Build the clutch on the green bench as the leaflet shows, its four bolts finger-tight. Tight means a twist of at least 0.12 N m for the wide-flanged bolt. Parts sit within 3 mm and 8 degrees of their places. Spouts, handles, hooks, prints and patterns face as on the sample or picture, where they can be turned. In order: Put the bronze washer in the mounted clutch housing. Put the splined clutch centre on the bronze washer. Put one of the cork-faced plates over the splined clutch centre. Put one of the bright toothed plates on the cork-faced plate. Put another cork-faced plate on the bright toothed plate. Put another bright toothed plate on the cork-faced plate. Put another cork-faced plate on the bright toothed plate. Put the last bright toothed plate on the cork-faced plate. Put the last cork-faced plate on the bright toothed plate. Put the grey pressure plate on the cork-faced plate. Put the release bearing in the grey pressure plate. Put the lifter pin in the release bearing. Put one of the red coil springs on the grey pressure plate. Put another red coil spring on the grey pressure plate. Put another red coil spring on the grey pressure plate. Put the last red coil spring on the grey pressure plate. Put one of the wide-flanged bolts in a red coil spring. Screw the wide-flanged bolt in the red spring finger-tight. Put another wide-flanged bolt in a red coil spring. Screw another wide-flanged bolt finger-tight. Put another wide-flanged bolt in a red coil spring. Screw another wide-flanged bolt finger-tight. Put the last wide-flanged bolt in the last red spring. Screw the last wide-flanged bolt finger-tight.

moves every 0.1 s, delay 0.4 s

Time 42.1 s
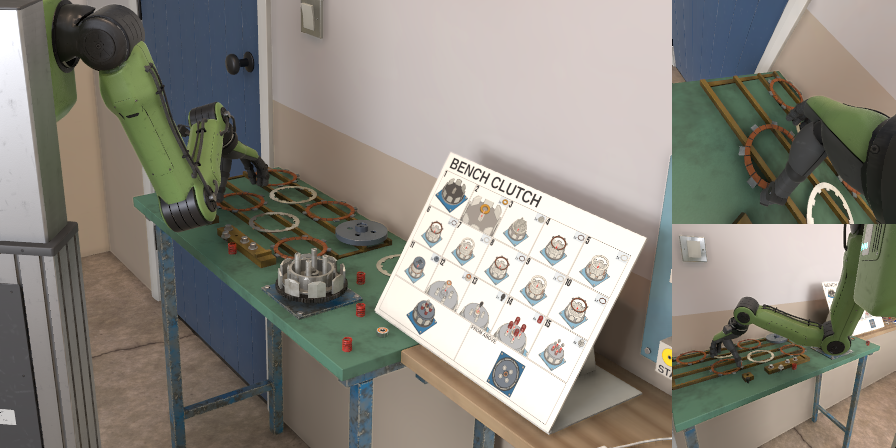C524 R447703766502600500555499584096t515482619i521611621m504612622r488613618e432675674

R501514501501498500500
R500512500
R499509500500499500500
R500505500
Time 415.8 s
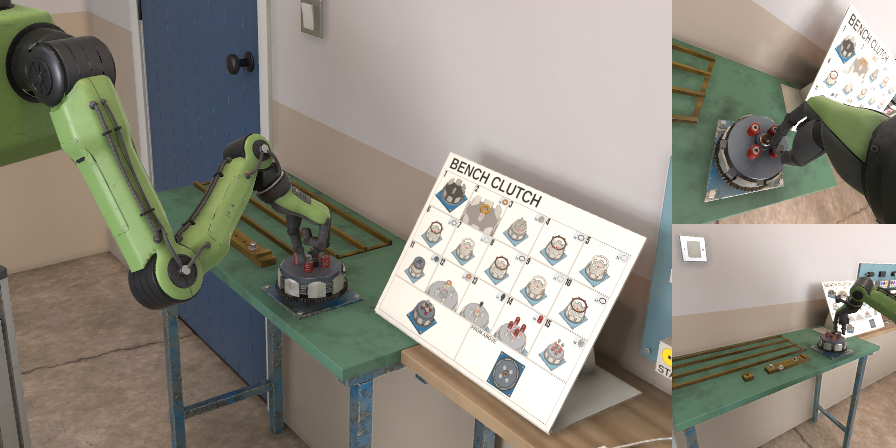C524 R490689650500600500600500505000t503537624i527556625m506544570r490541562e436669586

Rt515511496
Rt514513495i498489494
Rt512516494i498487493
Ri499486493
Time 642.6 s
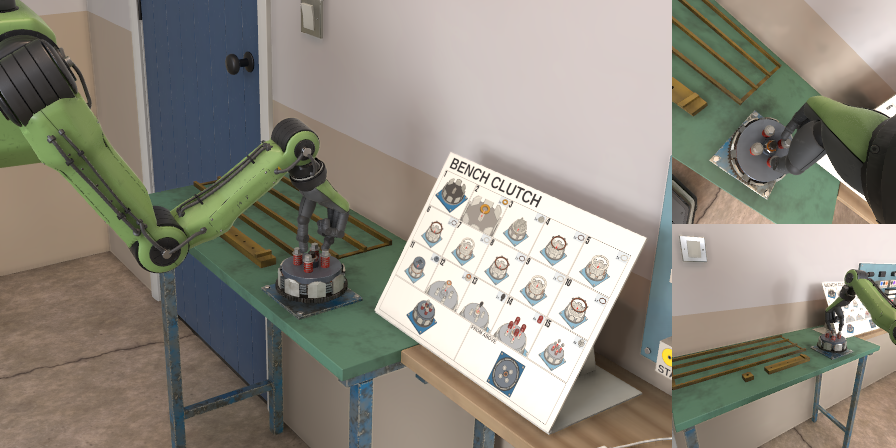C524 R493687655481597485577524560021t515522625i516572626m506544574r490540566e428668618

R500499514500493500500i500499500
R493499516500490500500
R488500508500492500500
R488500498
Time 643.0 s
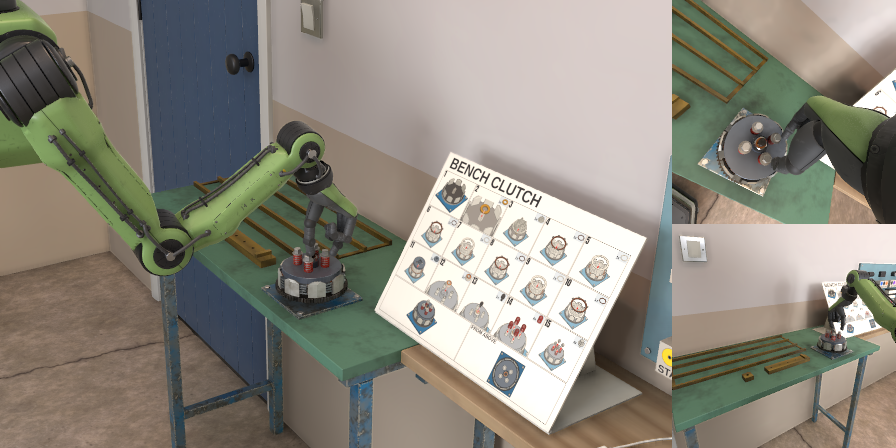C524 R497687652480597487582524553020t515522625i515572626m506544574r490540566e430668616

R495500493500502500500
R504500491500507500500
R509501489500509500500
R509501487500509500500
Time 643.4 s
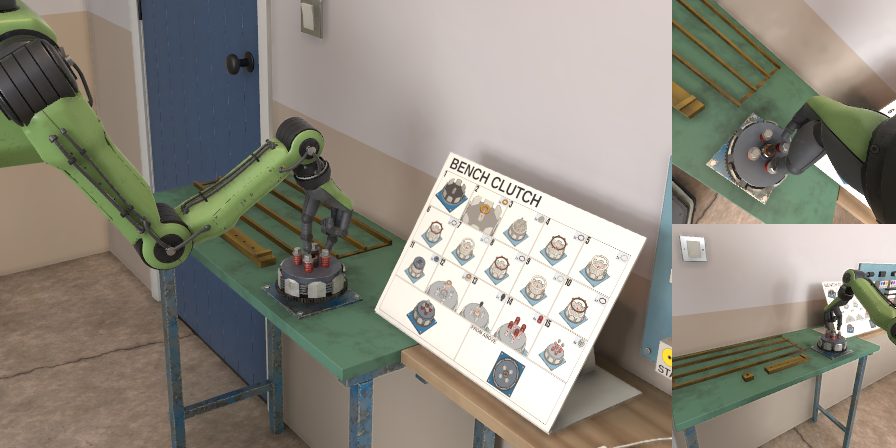C524 R494687656481597485575524561020t515522625i515572626m506544574r490540566e429667619

R509501493i498497499
R508500503500499500500
R501499513500493500500i500499500
R492500516500489500500
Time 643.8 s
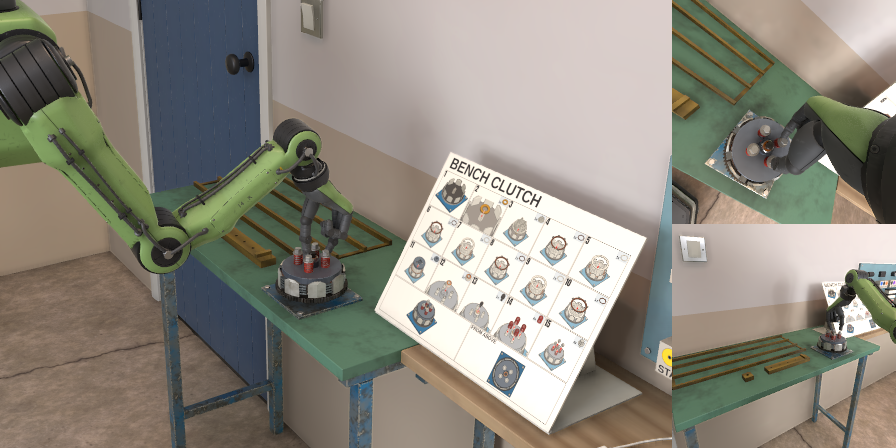C524 R495687653480597487580524555022t515522625i516574626m506544574r490540566e429668617

R487500509500491500500
R488500499
R496500492500503500500
R505500490500507500500
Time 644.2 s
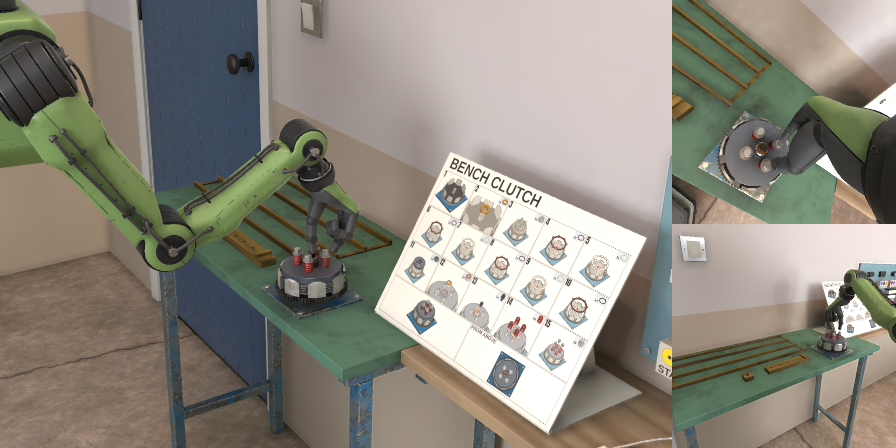C524 R496687655480597486578524557020t515522625i515571625m506544574r490540566e430667617

R508500489500509500500
R509501487500509500500
R509501493
R507500504500499501500i499497499
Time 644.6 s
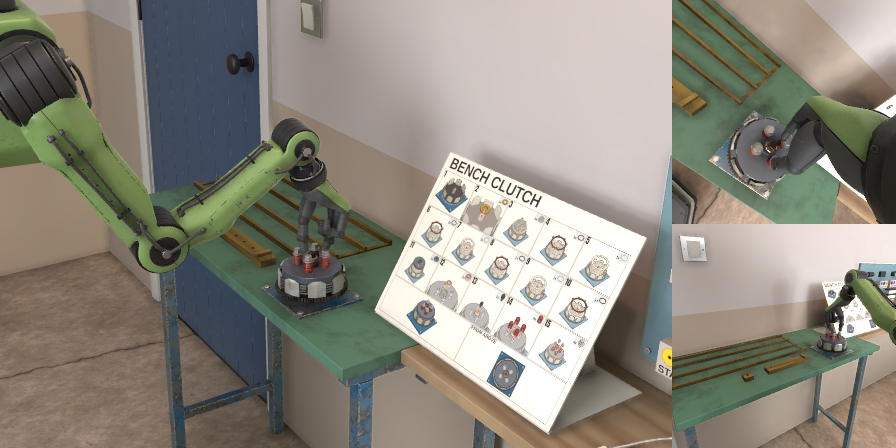C524 R493687655481597486577524559020t515522625i516572626m506544574r490540566e428668618

R501499514500493500500
R493500516500489500500
R487501508500491500500
R487500498
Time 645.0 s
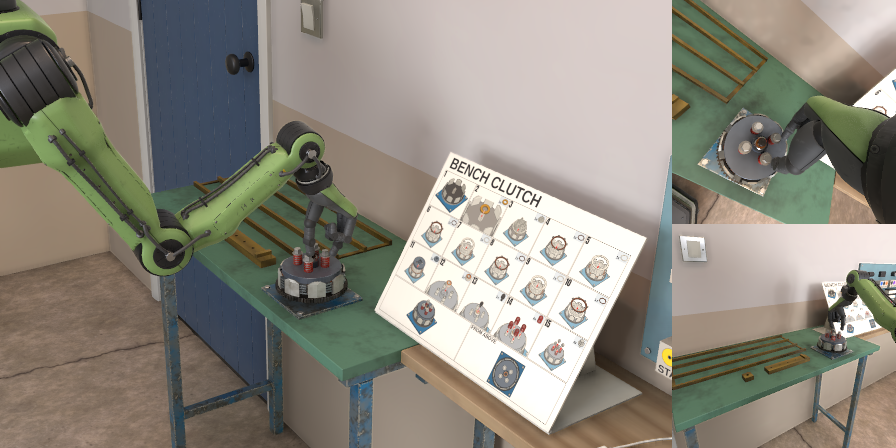C524 R497687652479597488582524552020t515522625i515572626m506544574r490540566e430668616

R496500492500503500500
R505500490500507500500
R509500489500509500500i500500501
R509500487500509500500
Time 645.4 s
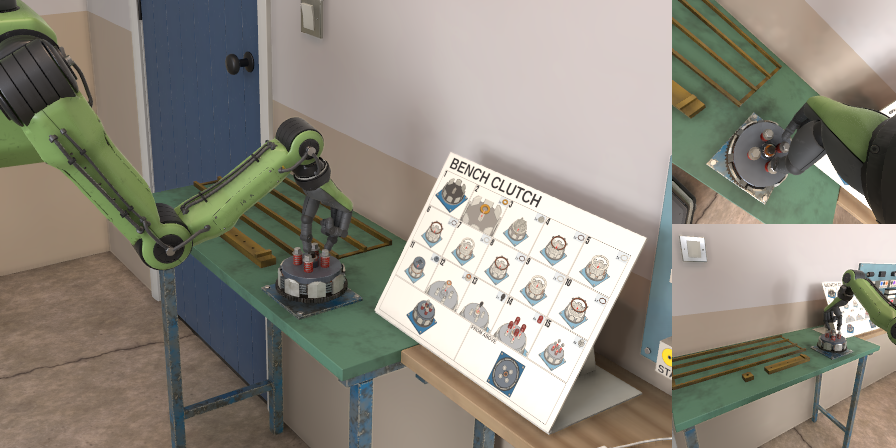C524 R493688656481597485575524562020t515522625i515571625m506544574r490540566e429667619

R509501493i500497500
R507500504500499500500
R501499514500493500500
R493500516500490500500
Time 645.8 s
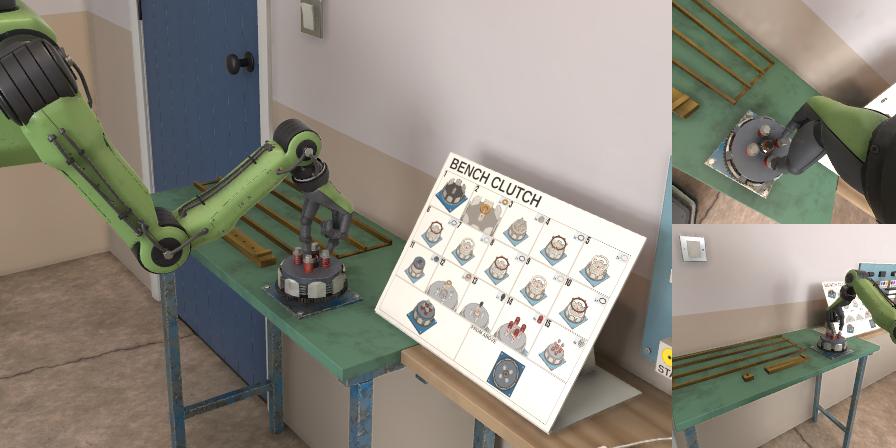C524 R495687653480597487580524555022t515522625i515575626m506544574r490540566e429668617

R488501508500491500500
R487500498500496500500
R495499493500502500500
R504500491500507500500
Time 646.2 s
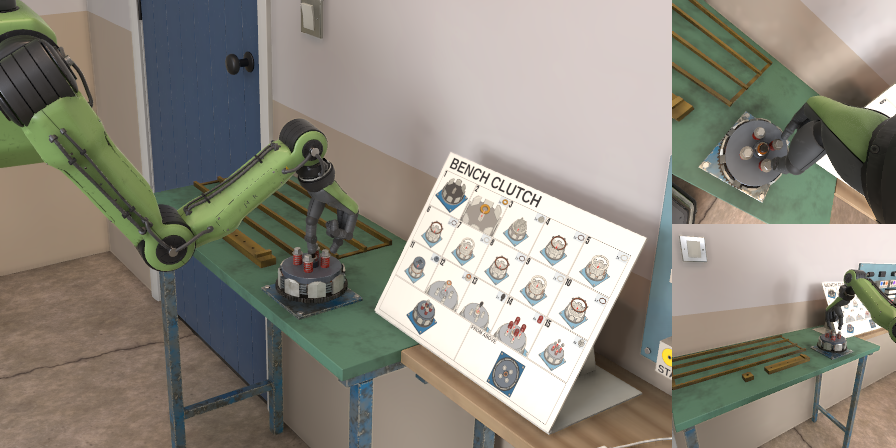C524 R496687655480597486578524557020t515522625i515571626m506544574r490540566e430667617

R509501489500509500500
R509501486500509500500
R506501488500506500500i498498499
R501500494500503501500i499497499
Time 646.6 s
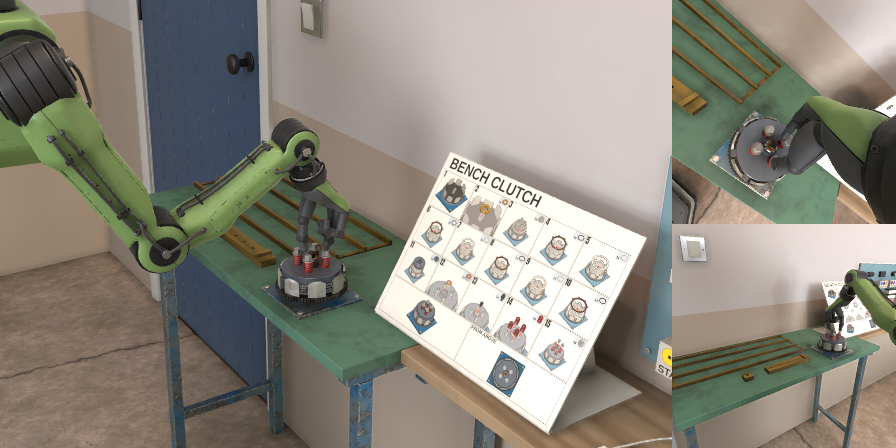C524 R493687655481597485577524560021t515522625i516572626m506544574r490540566e428668618

hold
hold
R505500504500498500500
R507500509500496500500
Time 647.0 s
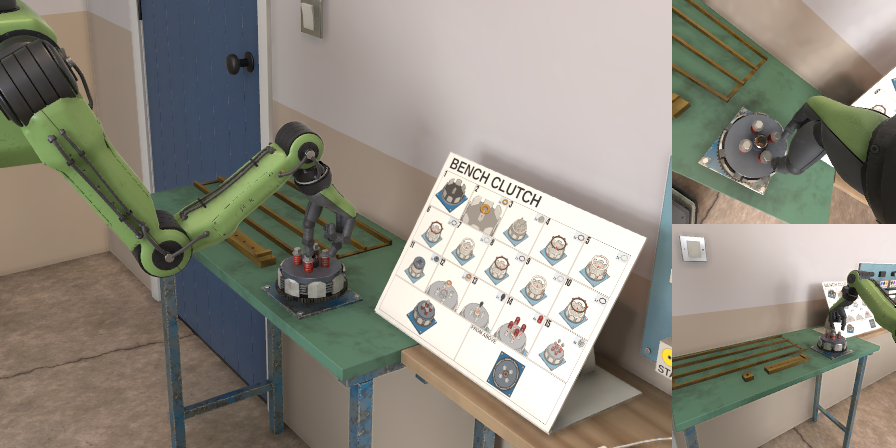C524 R496687651480597488582524552020t515522625i515572625m506544574r490540566e429668615

R501500514500492500500
R492500516500490500500
R487500509500492500500
R487500499
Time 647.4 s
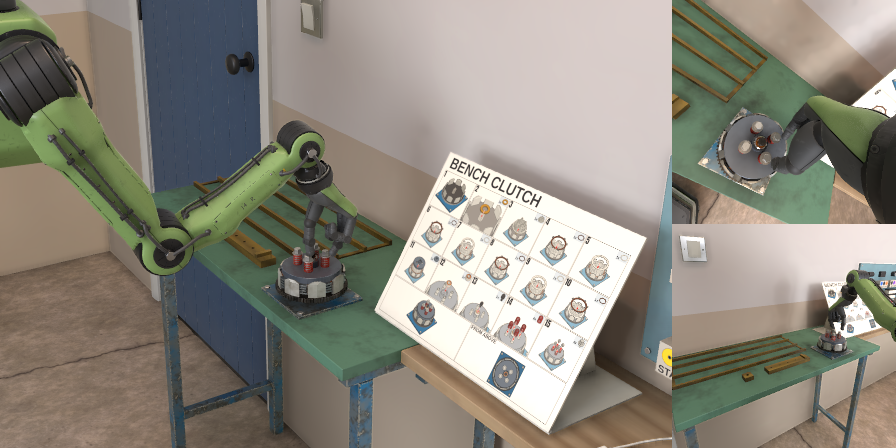C524 R497687652479597487581524553020t515522625i515571625m506544574r490540566e430668615

R495500492500502500500
R505500490500507500500
R509500489500509500500
R509500488500509500500i499499500
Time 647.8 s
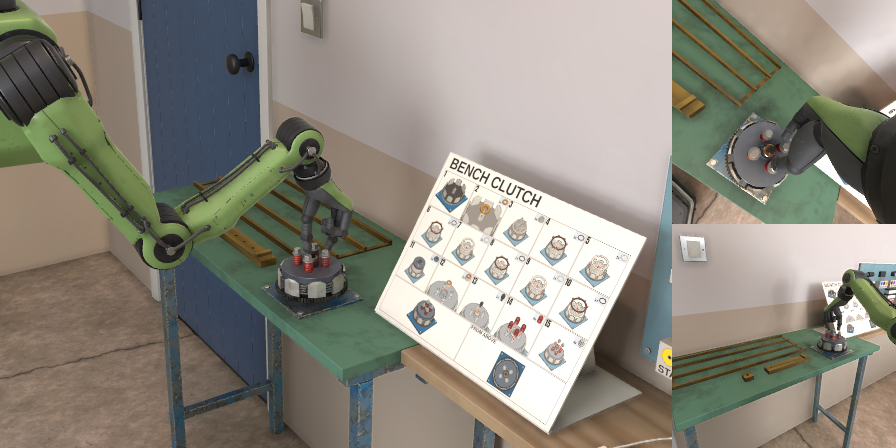C524 R494687656481597484575525561020t515522625i515571625m506544574r490540566e429667619

R509501493500505500500
R507500503500499500500i500497500
R500500513500493500500
R493500516500490500500
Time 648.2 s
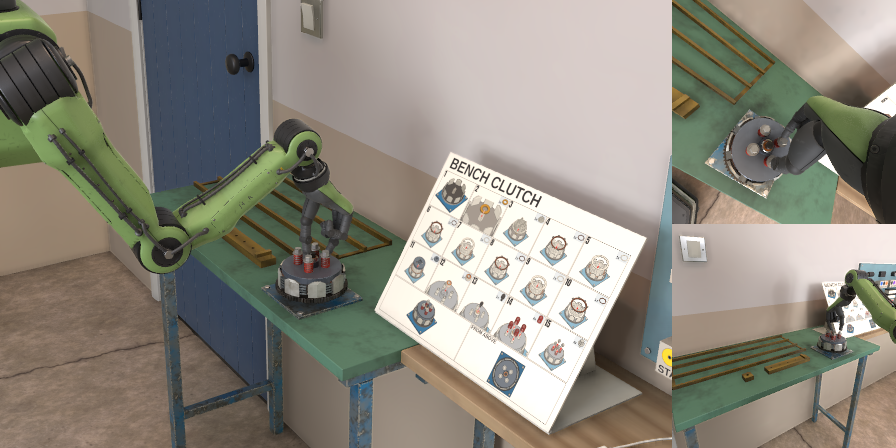C524 R495687653480597487580524555022t515522625i515574625m506544574r490540566e429668617

R488500509500492500500
R488499499
R495500492500502500500
R504500490500507500500
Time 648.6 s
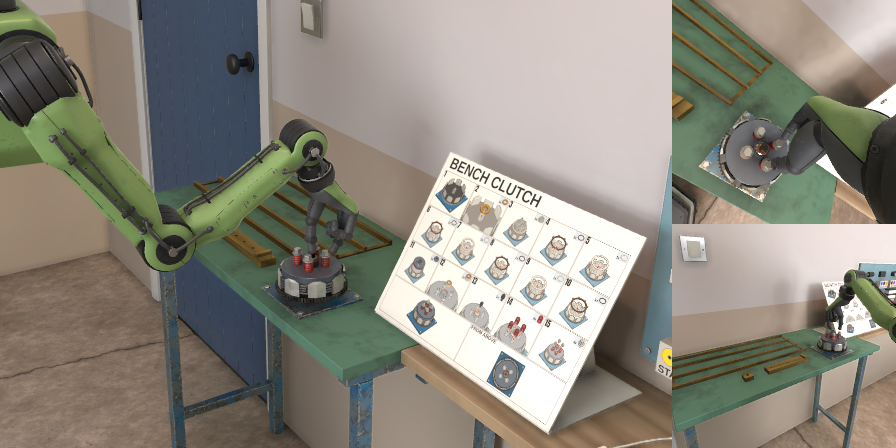C524 R496687655480597486578524557020t515522625i515571625m506544574r490540566e430667617

R509500489500509500500
R510501487500509500500
R509501493
R507500504500499500500
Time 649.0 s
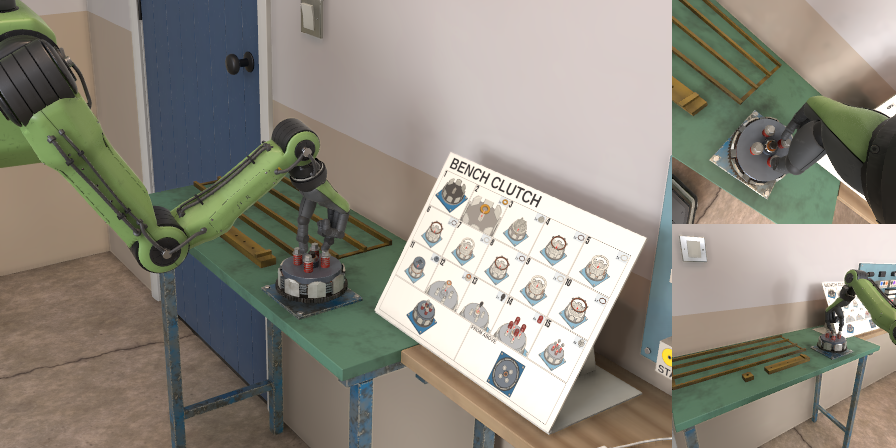C524 R493687655481597485577524559020t515522625i516572626m506544574r490540566e428668618

R500499514500493500500
R493500516500489500500
R488500508500491500500
R488500498
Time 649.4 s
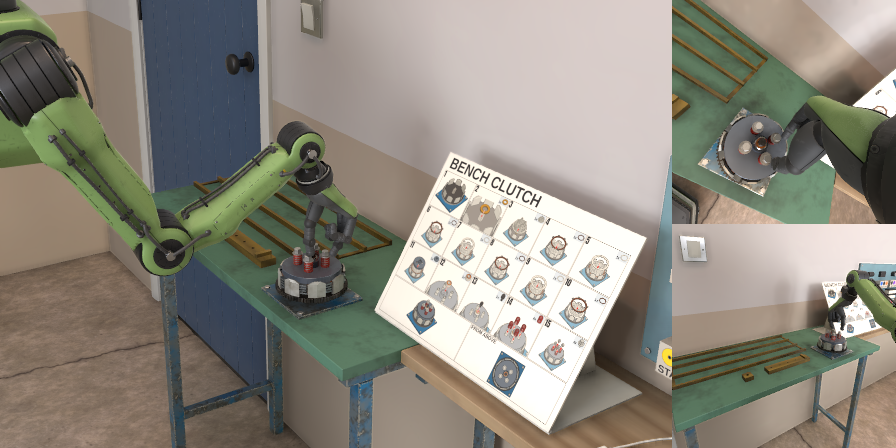C524 R497688652479597488582524552020t515522625i515572626m506544574r490540566e430668616

R495500492500503500500
R504500490500507500500
R509500489500509500500
R510501487500509500500
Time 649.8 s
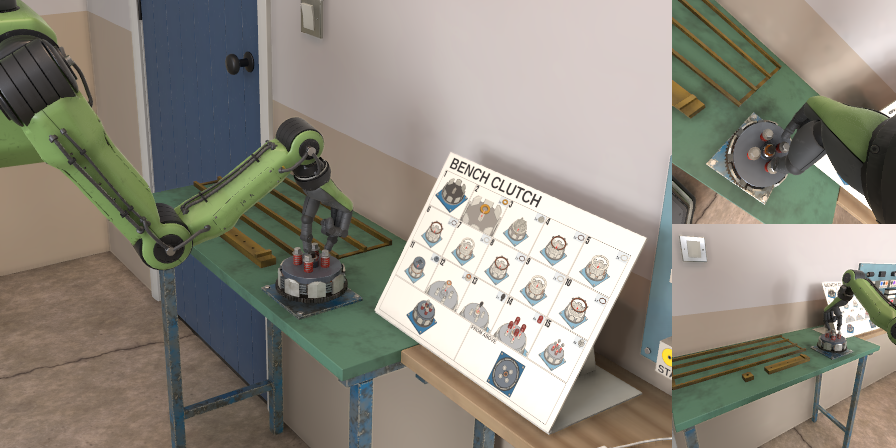C524 R494687656481597485575524562020t515522625i515571626m506544574r490540566e429667619

R509501493
R507500504500499500500i500497499
R500499514500493500500i500499500
R493499516500490500500
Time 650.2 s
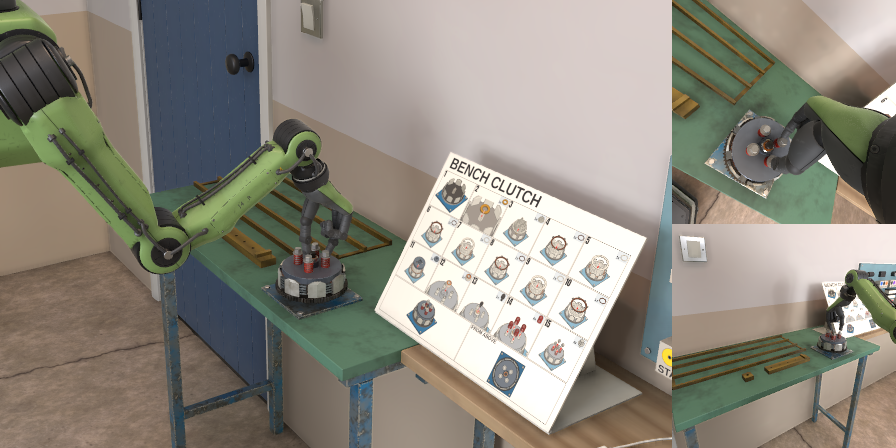C524 R495687653480597487580524555022t515522625i515574626m506544574r490540566e429668617

R488500508500492500500
R488500498500496500500
R495500493500502500500
R504500491500507500500
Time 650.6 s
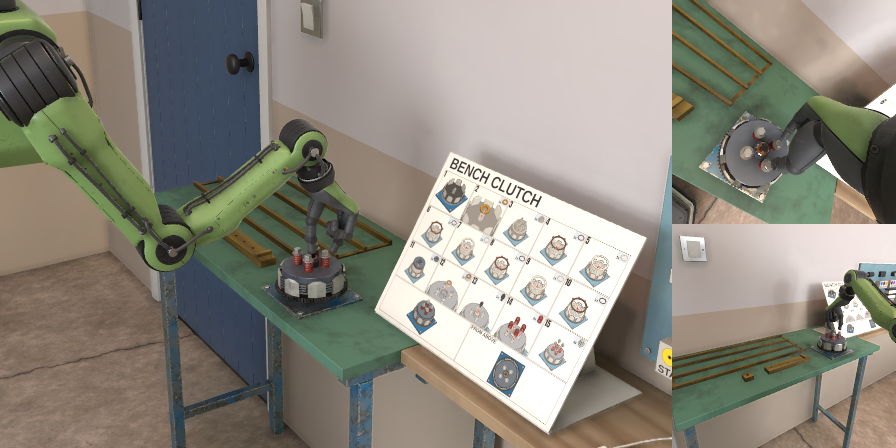C524 R496687655480597486578524557020t515522625i515571625m506544574r490540566e430667617

R509501489500509500500
R509501487500509500500
R509501492
R508500503500499500500i499497499
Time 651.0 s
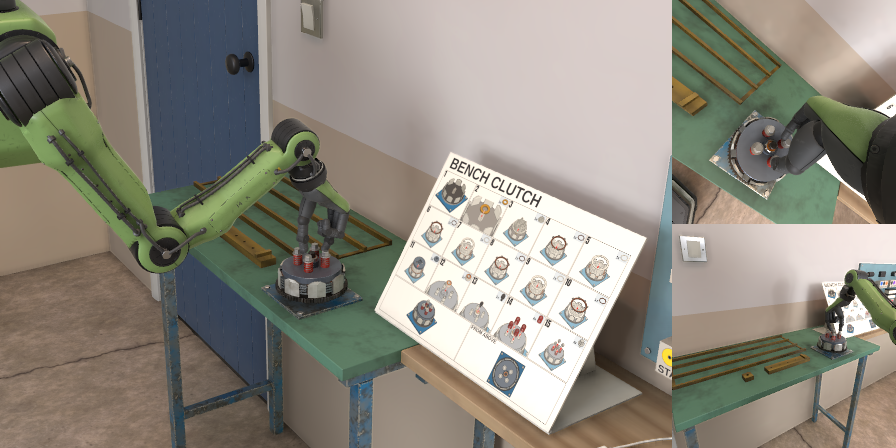C524 R493687655481597486577524559020t515522625i516572626m506544574r490540566e428668618

R501499514500493500500
R492499517500489500500i500499500
R487500508500491500500i501500500
R488500498
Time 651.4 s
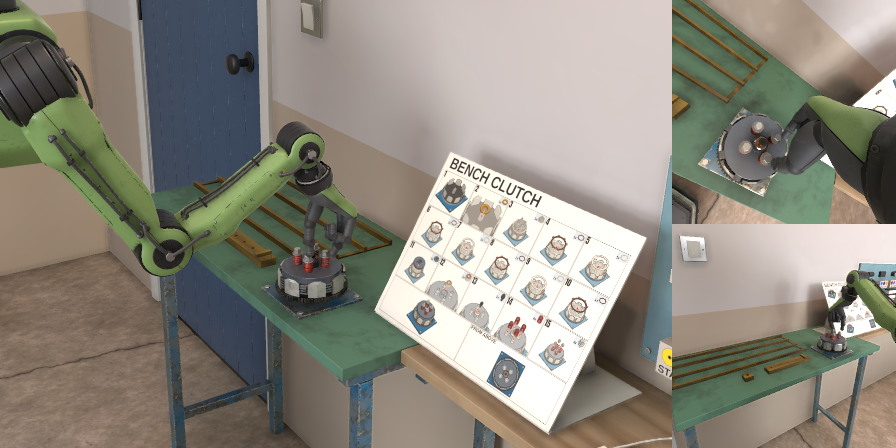C524 R497688652479597488582524552020t515522625i515572626m506544574r490540566e429668615

R496500492500503500500
R504500491500507500500i499500500
R508500489500509500500
R509501488500509501500
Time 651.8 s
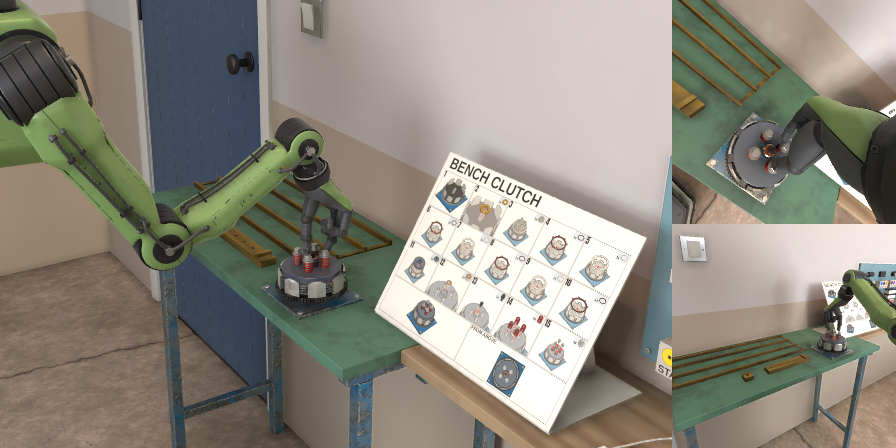C524 R494688656481597485575524562020t515522625i515571625m506544574r490540566e429667619

R509501493i499496500
R507500504500499500500i500496500
R500499514500492500500i500499500
R493499516500489500500
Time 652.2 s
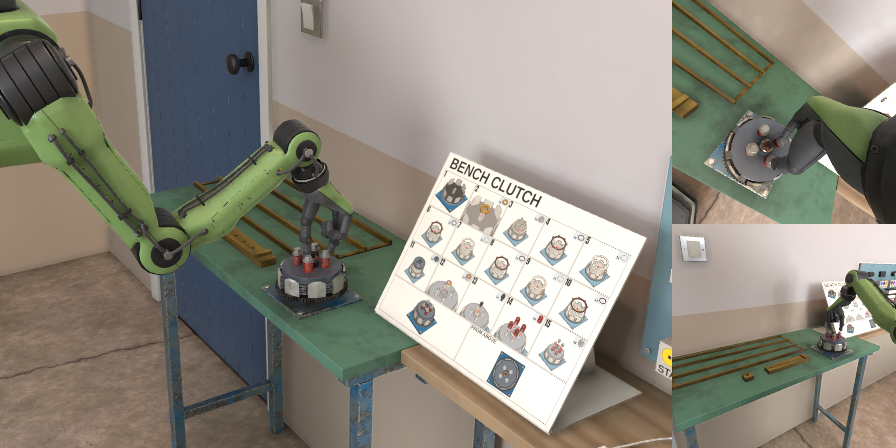C524 R495687653480597487580524554022t515522625i515575626m506544574r490540566e428668617

R488500508500492500500
R488500499
R495500493500502500500
R504500490500507500500
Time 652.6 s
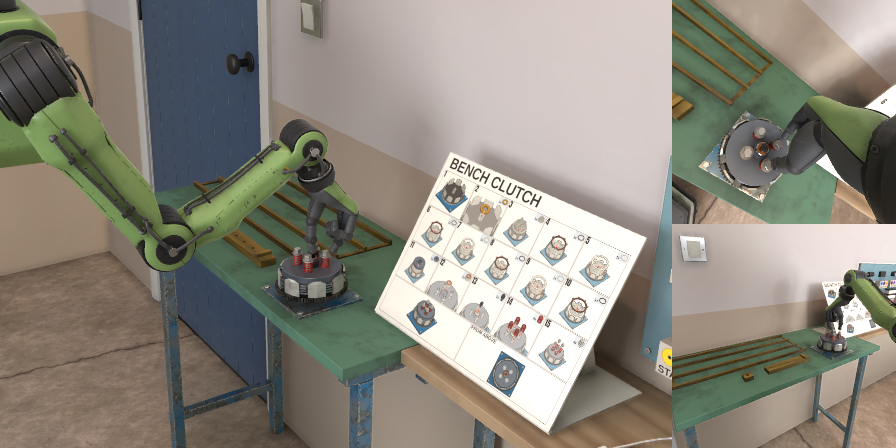C524 R496687655480597486578525558020t515522625i515571626m506544574r490540566e430667617

R508500488500509500500
R509501488500509500500
R509501494500505500500i500495499
R508500504500499500500
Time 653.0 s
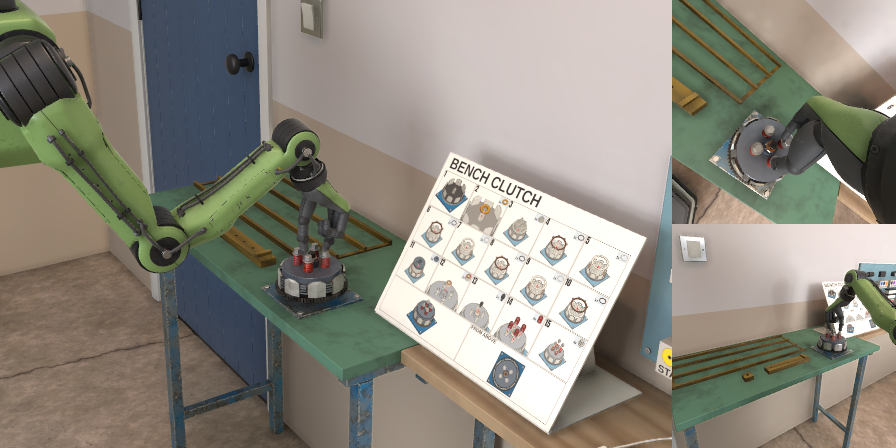C524 R493687655481597485577524560021t515522625i515573626m506544574r490540566e428668618

R503499511500495500500i500499500
R499500511500494500500
R498500506
hold
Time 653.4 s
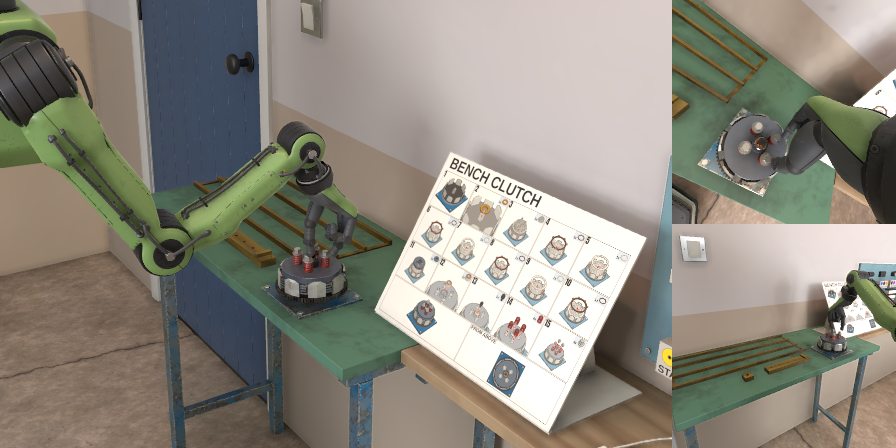C524 R497688652479597487582524552020t515522625i515571625m506544574r490540566e430668616

hold
hold
R500501500501497495500t500505500i500496500
R499501500502494491500t500506500i500495500
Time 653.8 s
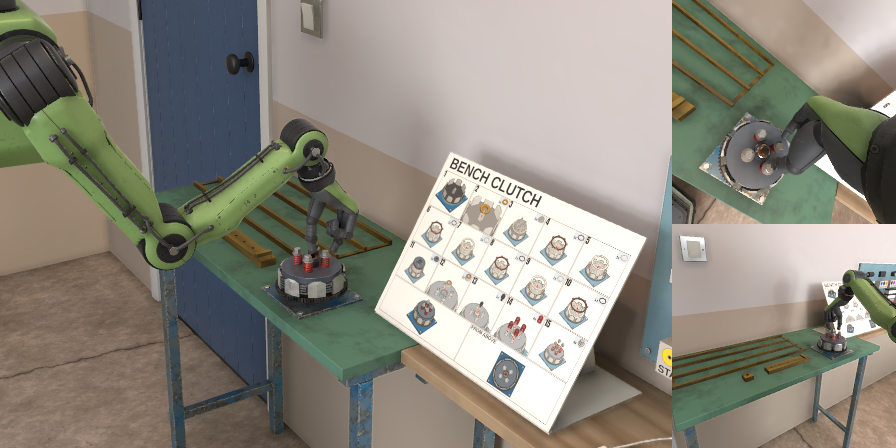C524 R497687655480597486578524557020t515522625i515572625m506544574r490540566e431667618

R498501500502494490500t500506500i500495500
R499501500503495490500t500502500i500499500
R499502501503496490500t501509498i501491498m500500499r500500499
R499502501503497491500t500501500i500497500m500500501r500500501
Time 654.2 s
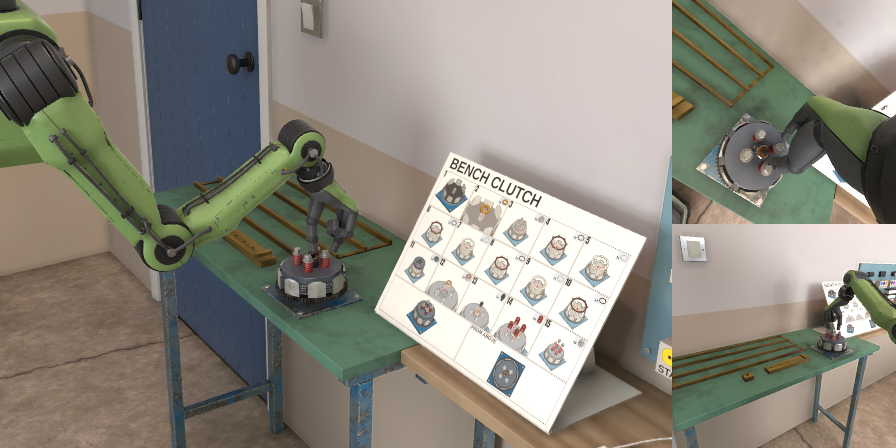C524 R497688655485598486578520560017t515525625i515570626m506544574r490540566e430667618

R499501500503498492500t500507498i500493498m500500499r500500499
R499501500502498493500t499497501i499502501m500500501r500500501
R500502500501499495500
R500503500t500496501
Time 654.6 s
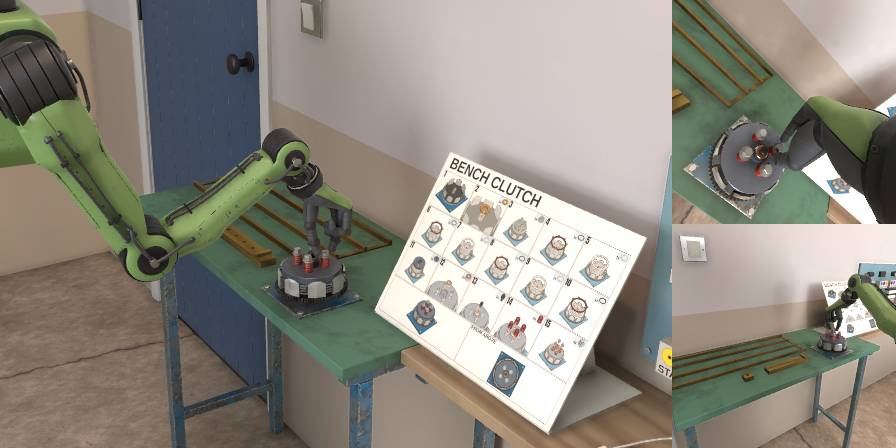C524 R497688656500599490575507566006t516532624i516563625m506544573r490540565e423671616

R500503500
hold
R500500500
hold
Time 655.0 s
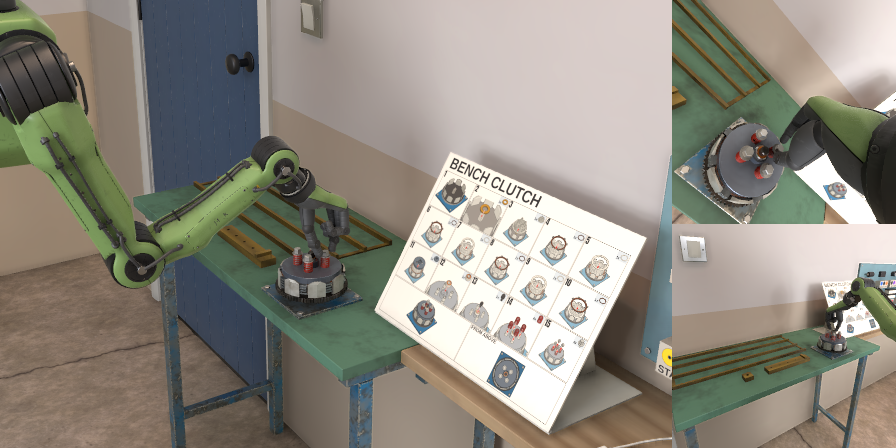C524 R497689656509599492574498567008t515531625i515564626m506543574r490540566e418673614

Rt500506500i501495500
Rt500507500i501494500
Rt500506500i501494500
Rt500502499
Rt501508497i501492497m500500499r500500499
Rt501509497i501491497m500500497r500500497
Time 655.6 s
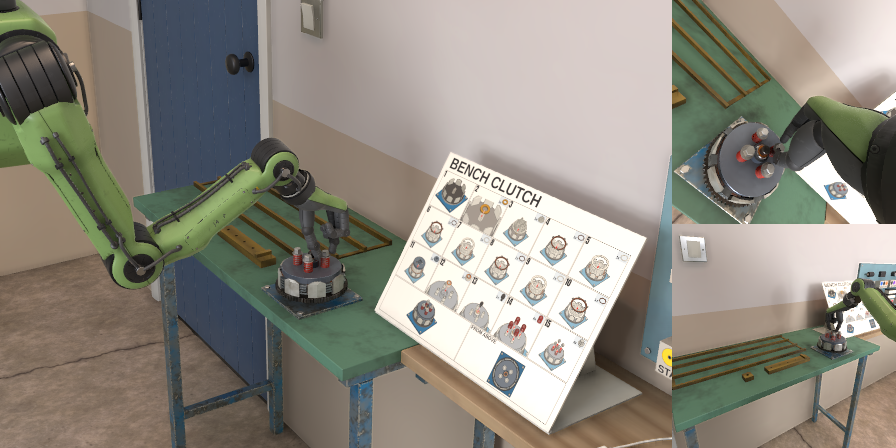C524 R497689656509599492574498567007t515531625i515563626m506543574r490540566e418673614

Rt500512497i501490497
Rt501512496i502489496m500500497r500500497
Rt501513496i502488496m500500497r500500497
Rt501514495i502486495m500500497r500500497
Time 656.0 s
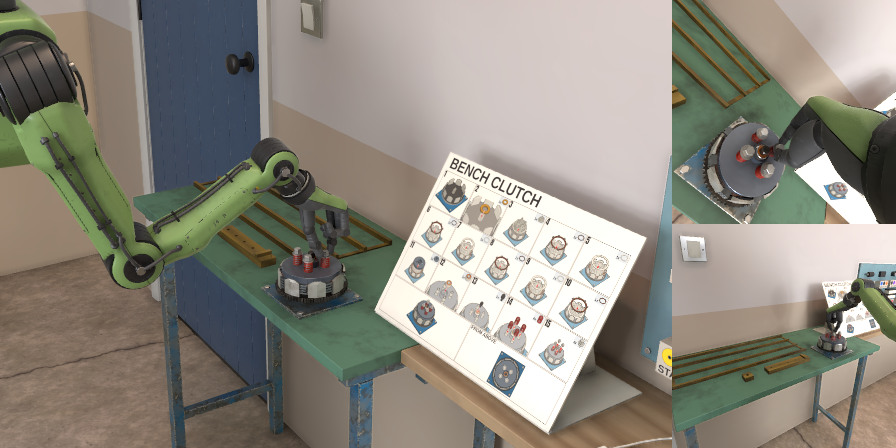C524 R497689656509599492574498567002t515534624i516559626m506544574r490540566e418673614

hold
Rt501516495i502485495m500500497r500501497
Rt502517494i503483494m500500497
Rt502518494i503482493m500500497r500501498
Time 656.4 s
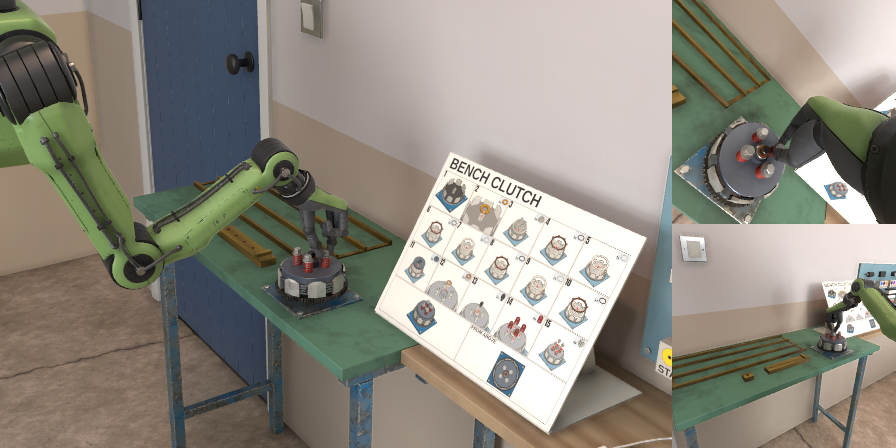C524 R497689656509599492574498567001t515535624i516558626m506544570r490540562e418673614

hold
Rm500500497r500501498
hold
hold
hold
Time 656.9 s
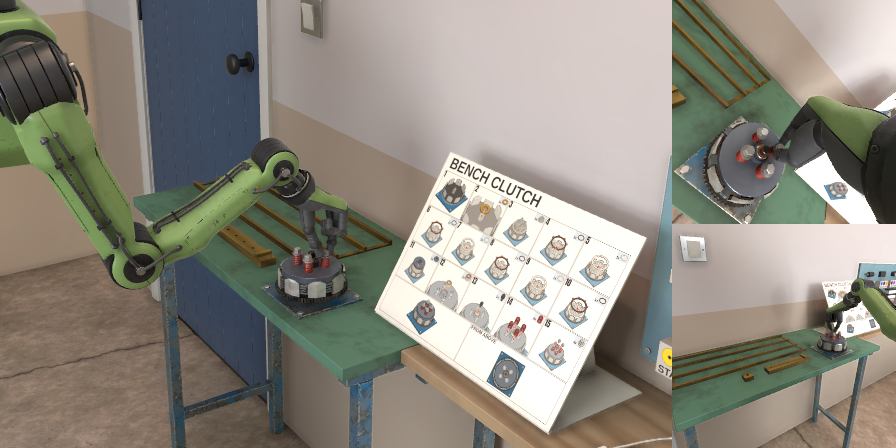C524 R497689656509599492574498567001t515535624i516558626m506544566r490541558e418673614

hold
Rt501509497i502491497m500500501r500500501
Rt500496500i500504500m500500502r500499502
Rt498495500i501505500m500500503r500499503
Rt495497500i505503500m500500503
Rt491501500i508499500r500500502
Rt490505500i510495500m500500502r500500502
Rt493506500i506494500
